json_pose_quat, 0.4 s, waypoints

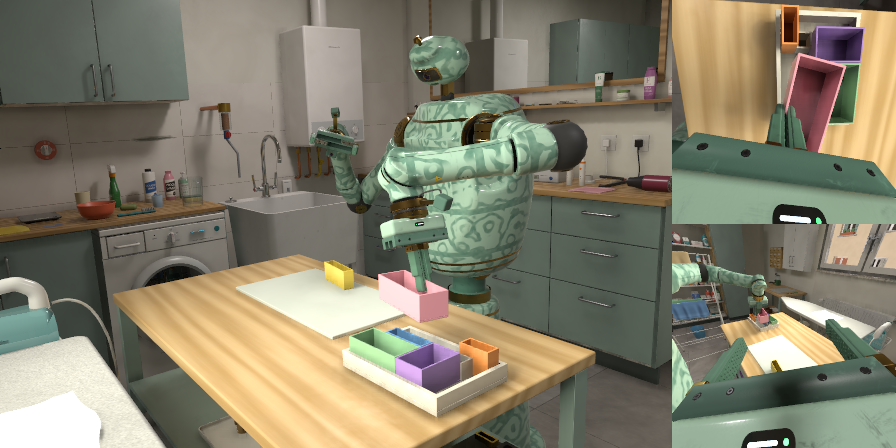R 374 -85 350, 30 95 -7, 92 -27 30, 110. L 396 535 125, -4 32 -95, 99 13 0, 2. Base. Camera 796 1390 425, -27 -94 -19, -96 28 -5
{"right": {"position": [0.374, -0.085, 0.350], "rotation": [0.315, -0.518, -0.516, -0.605], "gripper": 0.110}, "left": {"position": [0.396, 0.535, 0.125], "rotation": [0.122, -0.652, -0.740, -0.109], "gripper": 0.002}, "base": [0.000, 0.000, 0.000]}

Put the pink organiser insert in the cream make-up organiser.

{"left": {"position": [0.384, 0.564, 0.111], "rotation": [0.136, -0.565, -0.808, -0.097], "gripper": 0.000}}
